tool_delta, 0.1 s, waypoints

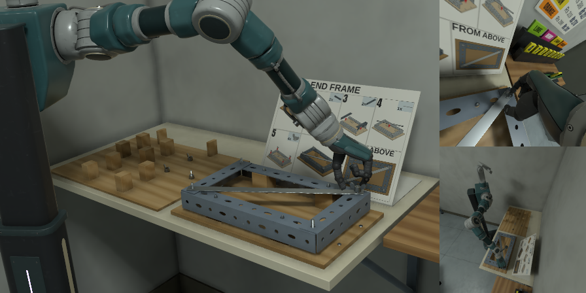R 278 549 1192, 0 100 -1, 99 0 10, 20, tips 15 22 124, 16 71 125, 6 44 74, -10 41 66, -22 39 59. Base. Camera 633, -3 34 94, 100 7 0

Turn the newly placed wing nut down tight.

R495466501500500502500t500500500i499501500m501500498r500500500l500500500 B500500498
